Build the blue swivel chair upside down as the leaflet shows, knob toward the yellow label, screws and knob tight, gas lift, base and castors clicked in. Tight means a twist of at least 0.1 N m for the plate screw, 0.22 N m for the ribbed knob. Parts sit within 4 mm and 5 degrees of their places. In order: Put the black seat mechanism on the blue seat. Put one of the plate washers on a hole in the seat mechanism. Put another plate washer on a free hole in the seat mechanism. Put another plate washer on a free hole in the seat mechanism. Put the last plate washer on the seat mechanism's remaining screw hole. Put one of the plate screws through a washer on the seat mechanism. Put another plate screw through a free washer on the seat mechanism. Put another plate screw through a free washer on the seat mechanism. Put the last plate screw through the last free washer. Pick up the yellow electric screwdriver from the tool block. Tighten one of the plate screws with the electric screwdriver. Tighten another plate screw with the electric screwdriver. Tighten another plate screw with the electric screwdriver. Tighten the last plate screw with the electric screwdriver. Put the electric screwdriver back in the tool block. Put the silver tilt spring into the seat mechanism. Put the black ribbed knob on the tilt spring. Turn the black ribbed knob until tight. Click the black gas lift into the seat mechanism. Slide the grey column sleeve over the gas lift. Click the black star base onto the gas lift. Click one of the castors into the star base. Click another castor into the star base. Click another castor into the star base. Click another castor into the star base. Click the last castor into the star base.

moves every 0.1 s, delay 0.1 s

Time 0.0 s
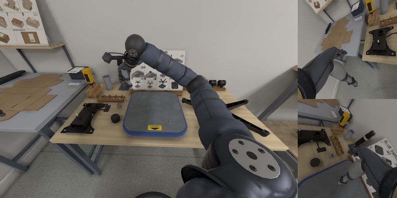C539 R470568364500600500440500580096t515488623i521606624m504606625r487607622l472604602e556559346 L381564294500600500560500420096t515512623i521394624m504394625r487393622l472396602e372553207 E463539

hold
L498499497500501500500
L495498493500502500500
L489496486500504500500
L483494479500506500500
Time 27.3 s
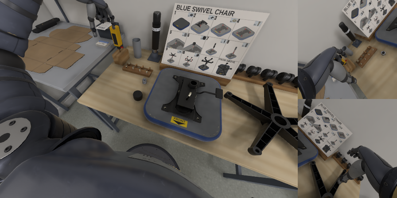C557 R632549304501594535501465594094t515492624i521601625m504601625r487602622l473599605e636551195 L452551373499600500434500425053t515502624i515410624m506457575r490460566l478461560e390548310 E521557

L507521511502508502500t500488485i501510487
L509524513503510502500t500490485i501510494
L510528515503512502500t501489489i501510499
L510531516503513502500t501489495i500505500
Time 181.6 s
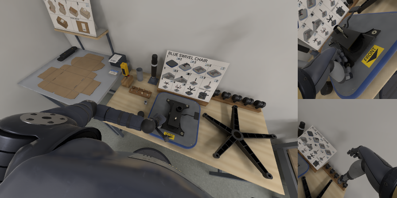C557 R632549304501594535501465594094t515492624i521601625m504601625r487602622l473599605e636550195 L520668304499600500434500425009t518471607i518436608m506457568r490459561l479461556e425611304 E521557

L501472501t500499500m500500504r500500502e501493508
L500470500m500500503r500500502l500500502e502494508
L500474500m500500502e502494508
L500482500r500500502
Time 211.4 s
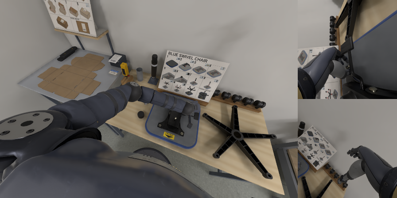C557 R632549304501594535501465594094t515492624i521601625m504601625r487602622l473599605e636550195 L577666335494588548400498491009t515470624i515435626m507456575r490460566l478461559e481593319 E521557

hold
Li500501500
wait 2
Lt500497501i501506500
hold
Lt500496500i501506500
Lt500494500i501506500
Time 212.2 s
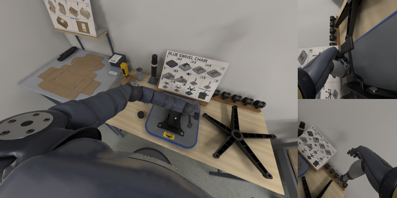C557 R632549304501594535501465594094t515492624i521601625m504601625r487602622l473599605e636550195 L577666335494588548400498491005t515468625i516440626m507456575r490460566l478461559e481593319 E521557

Li501506500
Lt500495500i501507500
Lt500498499i500504499
Lt501495498i501506497m500500498r500499499l501500499
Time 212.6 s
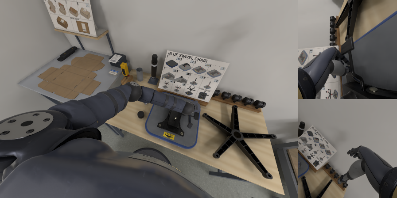C557 R632549304501594535501465594094t515492624i521601625m504601625r487602622l473599605e636550195 L577666335494588548400498491000t515464625i516444627m507456575r490460566l478461559e481593319 E521557

Lm500500497r500500497l501500498
Li501505498m500500497l501500497
Lm500500497r500500497
hold
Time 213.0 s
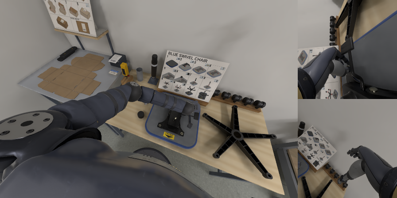C557 R632549304501594535501465594094t515492624i521601625m504601625r487602622l473599605e636550195 L577666335494588548400498491000t515464624i516444626m507456572r490460563l479461557e481593319 E521557

Lm500500497r500499498l500499499
L499500500
L499498500
L500497501
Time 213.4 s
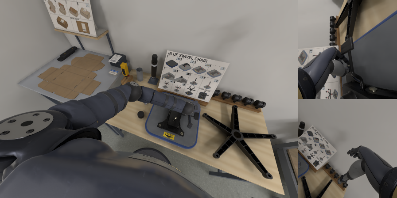C557 R632549304501594535501465594094t515492624i521601625m504601625r487602622l473599605e636550195 L576666335494588548400498491000t515463624i516444626m507456568r490459561l479460555e481593319 E521557

L500497500
L500498500
L500499500
hold
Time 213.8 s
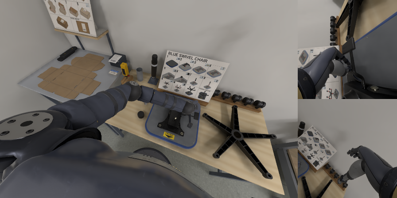C557 R632549304501594535501465594094t515492624i521601625m504601625r487602622l473599605e636550195 L576665335494588548400498491000t516461624i517448625m507456568r490459561l479460555e480593319 E521557

hold
hold
hold
hold
hold
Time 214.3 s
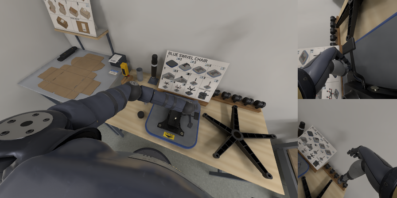C557 R632549304501594535501465594094t515492624i521601625m504601625r487602622l473599605e636550195 L576665335494588548400498491000t516461623i517448625m507456568r490459561l479460555e480593319 E521557

L500498500t499500500i500501500
L500496500499500500500t499504501i499495501m500500502r500500502l500500502
L500493501497500499500t500509501i499490501m500500505r500501503
L499492501494500499500t500510501i499488501m499500506r500502503l500500503
L499493502489500498500t500507500i499492500m500501503r500500502
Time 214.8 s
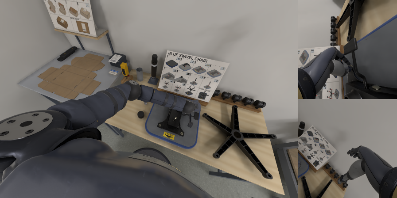C557 R632549304501594535501465594094t515492624i521601625m504601625r487602622l473599605e636550195 L576663335495589546400499491000t515464624i516443625m507457570r490460563l479460557e480592320 E521557

L499494503485500497500m500500501r500500502
L499496504483500497500l500501501
L499497503482500497500
L499497503482500497500
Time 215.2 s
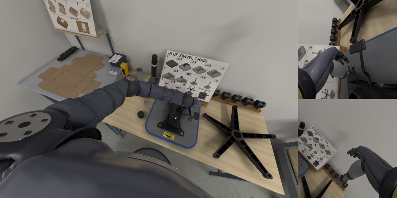C557 R632549304501594535501465594094t515492624i521601625m504601625r487602622l473599605e636550195 L576661335498596527400500491009t515471624i515436625m507457574r491460566l479460559e477589323 E521557

L499497503483500498500
L500498502487500498500
L500498501491500498500
hold
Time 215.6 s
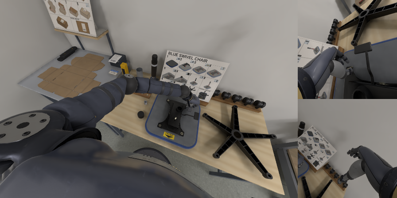C557 R632549304501594535501465594094t515492624i521601625m504601625r487602622l473599605e636550195 L576660335502600504400502491010t515471624i515436625m507457574r491460566l478461559e476587324 E521557

hold
hold
L500500500
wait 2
L500502500502500500500
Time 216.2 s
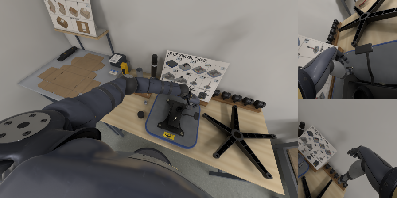C557 R632549304501594535501465594094t515492624i521601625m504601625r487602622l473599605e636550195 L576660335503600500400503491010t515471624i515436625m507457574r491460566l478461559e476587324 E521557

L499505500503501501500
L499508500504501501500
L499510500505501501500
L499511500
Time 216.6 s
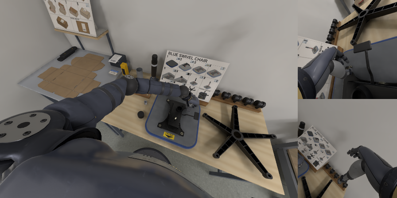C557 R632549304501594535501465594094t515492624i521601625m504601625r487602622l473599605e636550195 L576662335502600505400502492010t515471624i515436625m507457574r491460566l478461559e476588324 E521557

L499509501
L500506501
L500504500
L500504500
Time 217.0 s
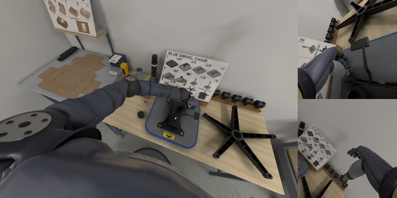C557 R632549304501594535501465594094t515492624i521601625m504601625r487602622l473599605e636550195 L576666336501600507400502493010t515471624i515436625m507457574r491460566l478461559e477589322 E521557

hold
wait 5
L499502500
L499500500
Lt501500501
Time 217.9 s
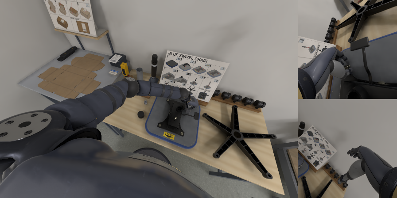C557 R632549304501594535501465594094t515492624i521601625m504601625r487602622l473599605e636550195 L576666336501600507400502493010t515471624i515436625m507457574r491460566l478461559e478590322 E521557

L500500500
Le501497502
hold
hold
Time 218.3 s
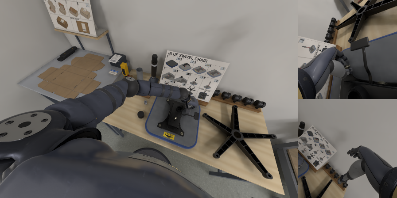C557 R632549304501594535501465594094t515492624i521601625m504601625r487602622l473599605e636550195 L576666336501600507400502493009t515471625i515436625m507457574r491460566l478461559e478589323 E521557

hold
L500495500
L500490500
L500487500
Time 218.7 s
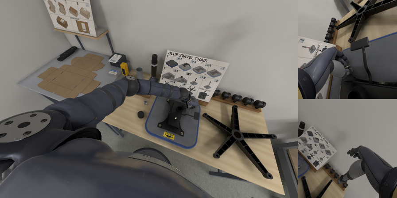C557 R632549304501594535501465594094t515492624i521601625m504601625r487602622l473599605e636550195 L576665336501600507400501493010t515471625i515436625m507457574r491460566l478461559e477588323 E521557

L499489500t500500499
L499493500
hold
hold
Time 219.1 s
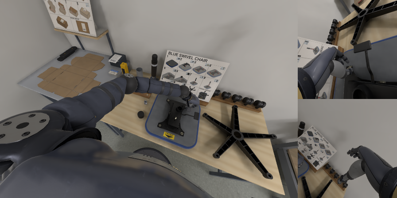C557 R632549304501594535501465594094t515492624i521601625m504601625r487602622l473599605e636550195 L576660336501600507400502493009t516471624i515436625m507457574r491460566l478461559e476586325 E521557

hold
L501500502t499496500i500504500
L500500503499500500500
L500500505t500496500i501505500
L500500507498501500500t500496500i500505500
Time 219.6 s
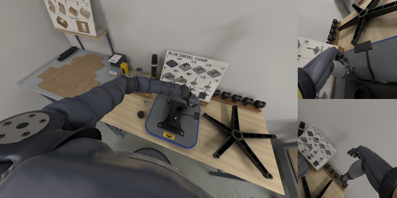C557 R632549304501594535501465594094t515492624i521601625m504601625r487602622l473599605e636550195 L576660336501600506400502493006t515468624i515438625m507457574r491460566l478461559e476586324 E521557

L500500508497501500500i500505500
L500500508497501501500t500497500i501505500
L500500508498501501500t500496500i501505500
L500500508498501500500i501505500
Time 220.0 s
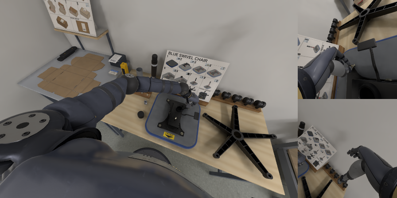C557 R632549304501594535501465594094t515492624i521601625m504601625r487602622l473599605e636550195 L576660339501600503400501494000t515464624i516444626m506457574r491460566l478461559e478586324 E521557

L500501506498501500500t500496500
L500502504t500496500
L500502503t500496500
Lt500498499i500504499
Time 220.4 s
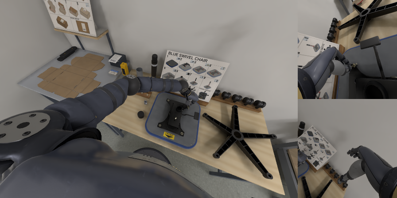C557 R632549304501594535501465594094t515492624i521601625m504601625r487602622l473599605e636550195 L576661342500600500400500495000t515461624i517448626m506457574r491460566l478461559e479587323 E521557

L499501500t500496498i500506498m500500499r500499499l501500499
Li501506498m500500497r500500498l501500498
Lm500500497r500500497l501500497
Lm500500497
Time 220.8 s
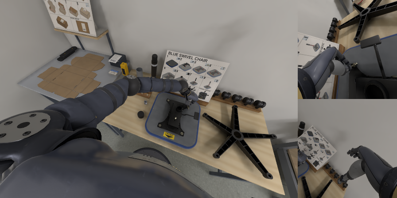C557 R632549304501594535501465594094t515492624i521601625m504601625r487602622l473599605e636550195 L576661342500600500400500495000t515460624i517449625m506456573r491460565l479461558e479587323 E521557

Lm500500497r499499498l500499498
Lr499499498
hold
Lr500499499
hold
L500501499i501504499
L500503498
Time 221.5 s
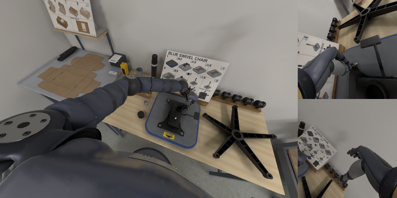C557 R632549304501594535501465594094t515492624i521601625m504601625r487602622l473599605e636550195 L576661342500600500400500495000t515460624i517449625m507456568r490459561l479460555e479587323 E521557

L500504498
L500504499t500497499
L500503500
L500502500
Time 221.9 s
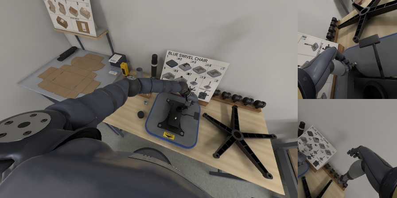C557 R632549304501594535501465594094t515492624i521601625m504601625r487602622l473599605e636550195 L576663342500600500400500495000t515461624i518449625m507456568r490459561l479460555e480588322 E521557

L500502500
L500502500i500503499
L500502501t501494498i501506498
L500502502t501492497i501507497
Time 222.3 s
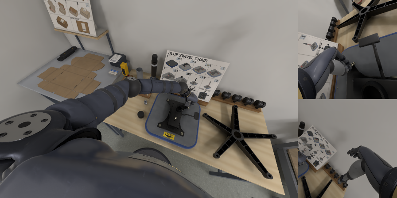C557 R632549304501594535501465594094t515492624i521601625m504601625r487602622l473599605e636550195 L576664342500600500400500495000t515461624i517450625m507456568r490459561l479460555e480589322 E521557

Lt501491497i501508497m500500499r500500499l500500499
L500501500
Lt501488497i500508497m500499498r500499498l500500498
Li501509497
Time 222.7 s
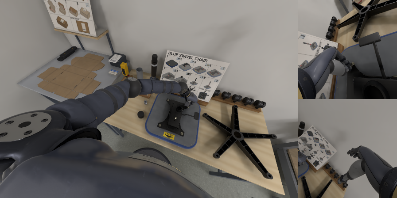C557 R632549304501594535501465594094t515492624i521601625m504601625r487602622l473599605e636550195 L576665342500600500400500495000t515461624i518452625m507456568r490459560l478460554e480589321 E521557

Li501508497m500500498r500499498l500499499
Lt502491498i501505499m500501500r499500500
Lt502486496i502511496m500501500
Lt502488496i502511496m500500499r500500499
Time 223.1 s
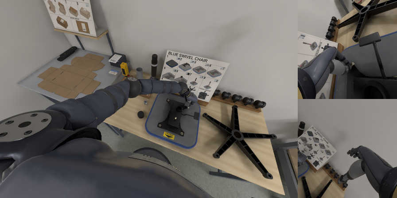C557 R632549304501594535501465594094t515492624i521601625m504601625r487602622l473599605e636550195 L576665342500600500400500495000t514460625i517450625m507456566r490458559l478459553e481589321 E521557

Lt501494498i500505498m500499500r501500500l501501501
Li499504498m500500503r500501502l501501502
Lt501497499i500502499m500500504r500501504l501501503
Lt501497499i500499500m500500505r500501504l500501503
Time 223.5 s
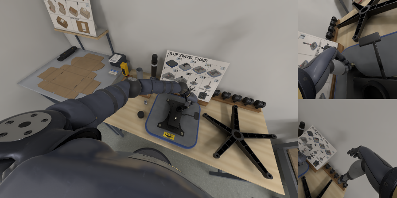C557 R632549304501594535501465594094t515492624i521601625m504601625r487602622l473599605e636550195 L576665342500600500400500495000t514461625i517451625m507456568r490459560l479460555e481589321 E521557

Lt501496499i500500501m500500504r500501504l500501503
Lt501494499i500501500m500500503
Lt502482494i502514494m500500501r500500501
Li503516494m500500497r500500497l501499497
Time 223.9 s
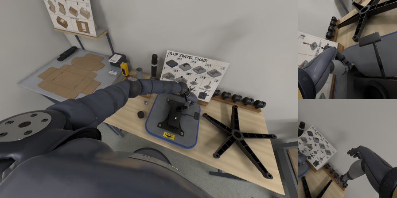C557 R632549304501594535501465594094t515492624i521601625m504601625r487602622l473599605e636550195 L576665342500600500400500495000t514459625i516448626m507456572r490460564l478461558e481589321 E521557

Lt502491497i502510497l501499497
L499499501t502496499i501504499m500500497r500500497
L499498501t501499500i498500500m500500497r500499498l500499499
L500497501t501496499i499503499m500500501r500499501l500500501
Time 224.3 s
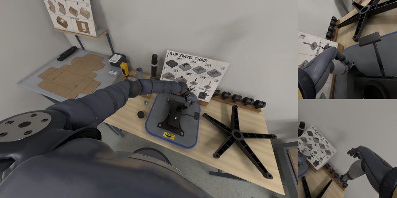C557 R632549304501594535501465594094t515492624i521601625m504601625r487602622l473599605e636550195 L576664342500600500400500495000t514460625i518449626m507456569r490460561l479460555e480589321 E521557

L500495501t502485495i501514495m499500500r500499500l500501500
L500493501m500500498r500499498l500500499
L500492501t502487495i502512495l500499498
L500492501t503489496i502511496m500500497r500499497l500499498
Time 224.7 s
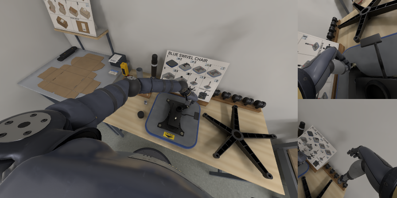C557 R632549304501594535501465594094t515492624i521601625m504601625r487602622l473599605e636550195 L576662343500600500400500495000t513459625i517449625m506456567r490458560l478460554e480588322 E521557

L499494501m500499498l500499498
Lt502496499i501504499m500500497r500499497l500499498
Lt502497498i501502499m500499500r499500500l501500500
Lt502497498m500500503r500501502l501501502
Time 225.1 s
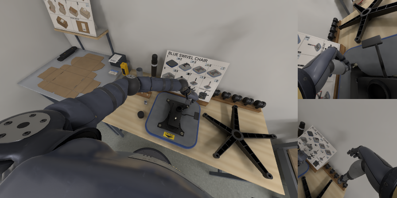C557 R632549304501594535501465594094t515492624i521601625m504601625r487602622l473599605e636550195 L576660343500600500400500495000t514460625i517449625m506456564r490457557l478458552e479587323 E521557

Lt501497498i500501499m500501505r500501504l501501503
Lt501497499i500499500m500501505r500501504l500501504
Lt501495499i500499500r500501503
Li501500500
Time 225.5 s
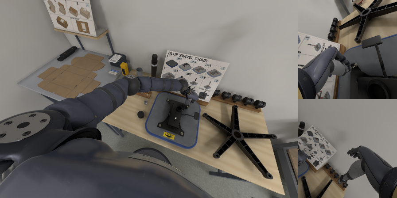C557 R632549304501594535501465594094t515492624i521601625m504601625r487602622l473599605e636550195 L576660343500600500400500495000t514462624i518451625m506457570r490459561l479460556e479587323 E521557

Lt501496499i500499500
Lm500500501r500500501
Li500498500
Lm500500501r500500501l501500501
Lm500500501
hold
hold
L500500500
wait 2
Lt501497498
hold
Lt501496499i500499500
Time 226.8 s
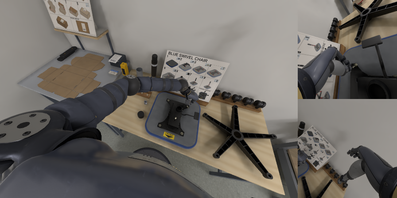C557 R632549304501594535501465594094t515492624i521601625m504601625r487602622l473599605e636550195 L576660343500600500400500495000t514462624i518451625m506456572r490459564l479460558e479587323 E521557

Lt501495499i500500499m500500499r500500499l500500499
L500499500t501496499i501499500
L500497500t501501499i500493501m501500500r499500500l500501500e501495502
L500495500t500508500i499486502m500500502r500500502l500500502
L500494499501500501500t500511500i498480502m500500503l500500502
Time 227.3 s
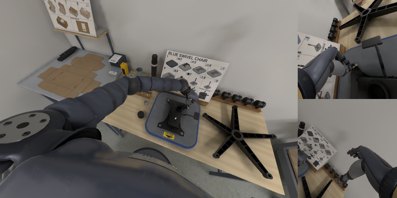C557 R632549304501594535501465594094t515492624i521601625m504601625r487602622l473599605e636550195 L576660343500600500400500495000t514463624i519450625m507456571r490460563l479461557e479586323 E521557

L499493498503501501500t500508500i497484501r500500502l500500502
L500493496506501501500i498494498
L499494495509502502500t501500500
L499496492512503502500r500500501
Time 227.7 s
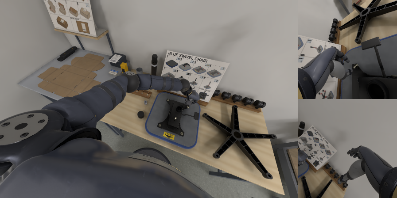C557 R632549304501594535501465594094t515492624i521601625m504601625r487602622l473599605e636550195 L576657342499600507400499496011t514472624i516434626m506456574r490460565l478461560e478584325 E521557

L499500491514504503500
L499502491515504503500t500499500i499500500
L500503491516504503500
L499504491515504502500
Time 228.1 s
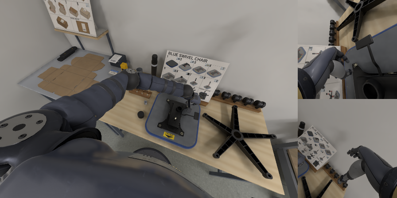C557 R632549304501594535501465594094t515492624i521601625m504601625r487602622l473599605e636550195 L575657339495596528400495501010t515471624i515435626m507456574r490460566l478461560e479581326 E521557

L499505493514504502500e504502498
L499506495512503502500
L500505496509503501500t500499501
L500505498505502500500
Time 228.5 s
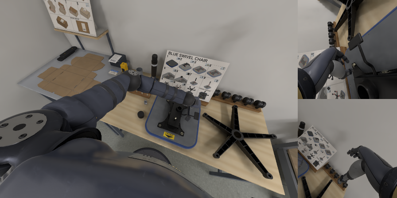C557 R632549304501594535501465594094t515492624i521601625m504601625r487602622l473599605e636550195 L575659337495589546401491505010t515471624i515435626m507456574r490460566l478461560e480582325 E521557

L500504500503501500500
hold
hold
hold
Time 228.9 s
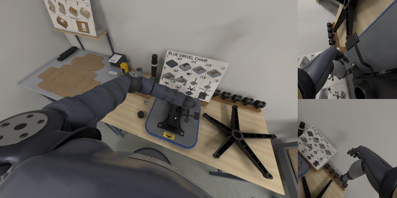C557 R632549304501594535501465594094t515492624i521601625m504601625r487602622l473599605e636550195 L575660337495587550401491506009t515470625i515435626m507456574r490460566l478461560e480583324 E521557

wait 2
L499502499
L499505499
L499508500500500501500
L500508500
L500507500
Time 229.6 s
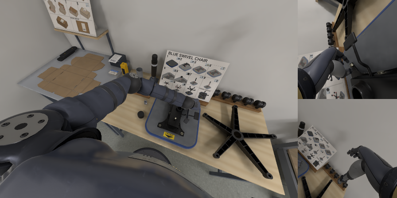C557 R632549304501594535501465594094t515492624i521601625m504601625r487602622l473599605e636550195 L575662337495587550401490506009t515470625i515435626m507456574r490460566l478461560e481584324 E521557

L500506499
L500504500
L500502500
L500501500
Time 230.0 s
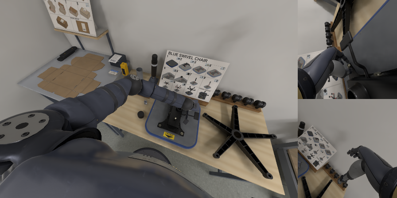C557 R632549304501594535501465594094t515492624i521601625m504601625r487602622l473599605e636550195 L575665337495587550401490506009t515470625i515435626m507456574r490460566l478461560e481586323 E521557

hold
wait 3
Lt500494500i500504500
hold
Lt500494500i501505500
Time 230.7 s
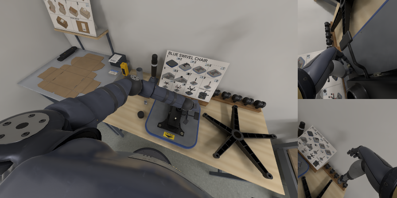C557 R632549304501594535501465594094t515492624i521601625m504601625r487602622l473599605e636550195 L575665337495587550401490506007t515469625i515436626m507456574r490460566l478461560e481586322 E521557

Lt500494499i501505500
Lt500494499i501505500
Lt500498499i500501499
Lt501496499i501505498m500500498r500500498l500500498
